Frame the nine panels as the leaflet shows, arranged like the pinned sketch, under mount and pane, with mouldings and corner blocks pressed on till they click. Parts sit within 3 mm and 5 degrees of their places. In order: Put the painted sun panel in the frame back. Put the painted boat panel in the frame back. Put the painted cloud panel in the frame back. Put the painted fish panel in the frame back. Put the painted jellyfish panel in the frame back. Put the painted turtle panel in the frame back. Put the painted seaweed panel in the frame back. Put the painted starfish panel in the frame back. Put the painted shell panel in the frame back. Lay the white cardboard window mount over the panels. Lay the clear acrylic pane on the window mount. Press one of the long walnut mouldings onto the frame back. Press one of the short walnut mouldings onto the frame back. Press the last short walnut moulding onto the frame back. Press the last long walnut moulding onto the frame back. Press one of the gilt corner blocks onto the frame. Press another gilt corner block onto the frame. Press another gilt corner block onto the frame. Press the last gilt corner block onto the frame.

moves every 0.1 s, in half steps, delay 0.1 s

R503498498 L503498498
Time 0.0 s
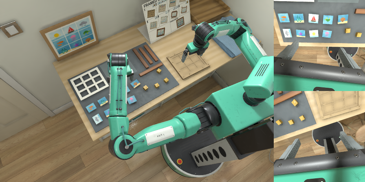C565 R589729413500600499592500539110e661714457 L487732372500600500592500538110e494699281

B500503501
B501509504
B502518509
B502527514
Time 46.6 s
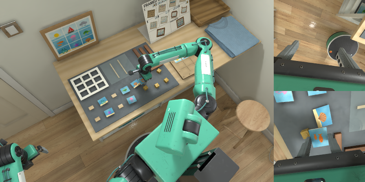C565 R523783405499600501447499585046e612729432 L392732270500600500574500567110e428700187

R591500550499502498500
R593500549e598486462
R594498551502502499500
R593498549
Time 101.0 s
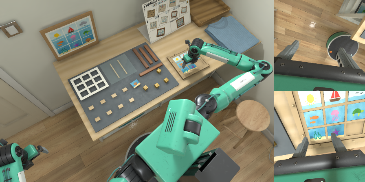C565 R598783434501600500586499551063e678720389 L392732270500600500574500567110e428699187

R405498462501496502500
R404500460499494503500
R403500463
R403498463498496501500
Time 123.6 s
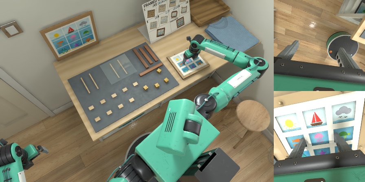C565 R608794452500600499587500549078e676721392 L392732270500600500574500567110e428699187

R499498498500500500508
hold
R502500499
hold
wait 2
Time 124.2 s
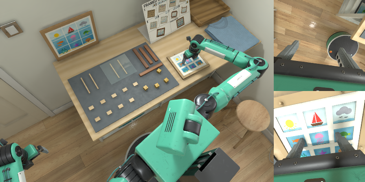C565 R607794452500600499587500549086e676721392 L392732270500600500574500567110e428699187

hold
R503500498
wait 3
R502490499
R502476499
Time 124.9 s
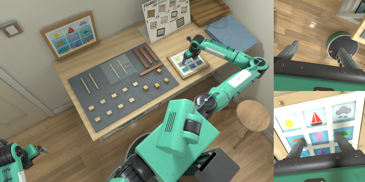C565 R608794452500600499587500549086e676721392 L392732270500600500574500567110e428699187

R502458499
R501446497
R501454497
R501470497
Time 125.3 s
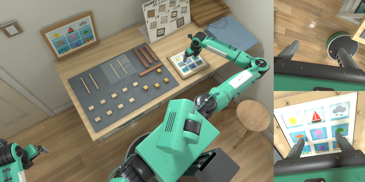C565 R608786452500600499587500549086e677721391 L392732270500600500574500567110e428699187

R500484500
hold
hold
hold
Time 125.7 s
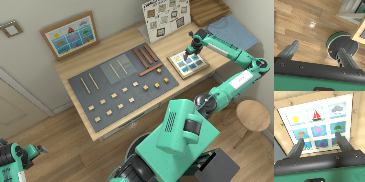C565 R608782452501600499587500549086e677721390 L392732270500600500574500567110e428699187

B499497496
B497490483
B494480467
B492470453
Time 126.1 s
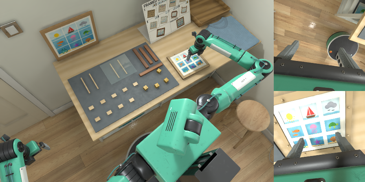C565 R616782451501600499589499546086e681721389 L393733277500600500577500564110e427699191

B490464443
B488461438
B488462438
B489466444
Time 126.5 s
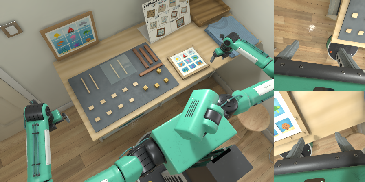C565 R662783445500600499596500529086e712720373 L413732314500600500587501549110e429699221

B492473455
B495482471
B498492487
R493494497
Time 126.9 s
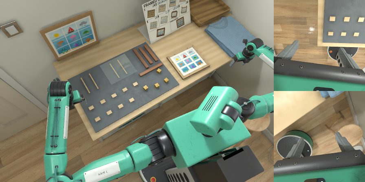C565 R691783436500600499598500518086e735721356 L428732335499600500592501539110e434699244

hold
hold
hold
hold
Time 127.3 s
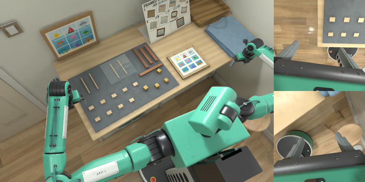C565 R690782436500600499598500517086e736721356 L427732335500600500592500539110e434699245

hold
hold
R485498498500502500500 L501504506500504500500
R467498499500506500497 L507512519500510500491
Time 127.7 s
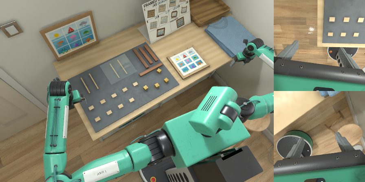C565 R690782436500600499599500517086e736721356 L427732336500600500592500538110e434699245

R438498502500512500500 L514524538500520500500
R415498502500516500500 L519534554500528500488
R401500502500518500500 L519538563502532499500
R396500502501520502496 L521540566502536499493
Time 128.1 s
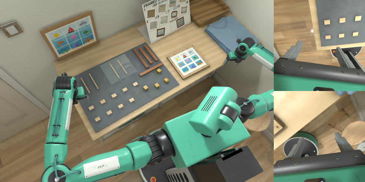C565 R675782437501600499600499507083e733722364 L430739346499600499598501522093e434690252

R394498503501520502500 L521540566502536499500
R393498501500520500500 L522540568503536501492
R393498501500520500500 L522542568503536501500
R394498503501520502496e445512580 L522542568502536499492
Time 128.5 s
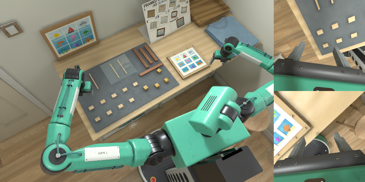C565 R651782438501600499600499492079e726726380 L435748361499600499600501494078e434681267

R393498501501520502500 L522540568502536499500
R393496501501520502500 L521540569503534501500
R396498502500520500500 L520542568503534498500
R394498503500520500496 L522540568503536498500
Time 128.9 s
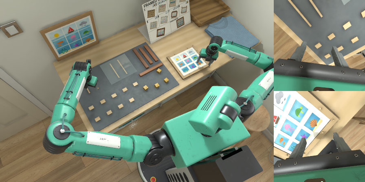C565 R627782439500600499597500476075e713729397 L440758377499600499595500468070e435678285

R393498501501520502500e415508568 L522540568503536501500
R395498500501520502500e412506563 L521540566501536502500
R396498502501520502500e409506558 L520540568502536499500
R394498503501518502500 L521540569502536499500
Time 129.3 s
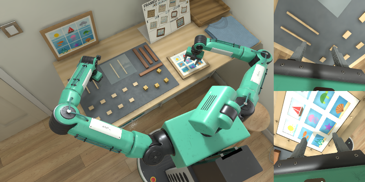C565 R603782440500600499592499461071e695731413 L445767392500600499582500443070e437680303

R393496501501518502500 L521540569503536501500
R395498500501520502500 L522542568503534501500
R393498501501520502500 L520542565503532501500
R394498503500520500500e394502529 L518542557502530499500
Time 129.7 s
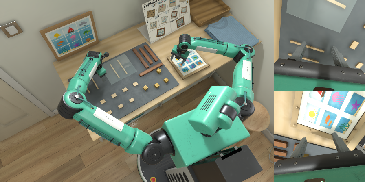C565 R579782441500600499585500447071e673733423 L450777408500600500564500423070e441685321

R396498502500520500500e392498523 L514536538500522500500
R395496500501520502500e397500515 L506528517501510502500
R395496500501518502500e396500509 L503512505503504501500
R395496500501518502500
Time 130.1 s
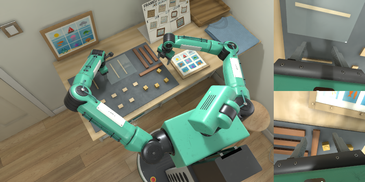C565 R555782443500600499576499435071e650733428 L452785416500600500553500415070e444692331

R396498502501520502500
R394498503501520502500
R394498503503520501500
R396500502503520501500e389492476 L501498497
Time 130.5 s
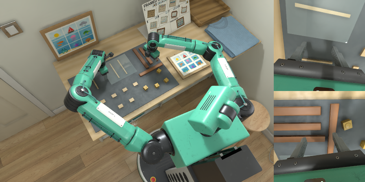C565 R531782444500600499565499424071e626733428 L452785416500600500552500415070e443692331

R401504502501518502500
R412506502501516502500
R441514503501512502500
R472518503501506502500
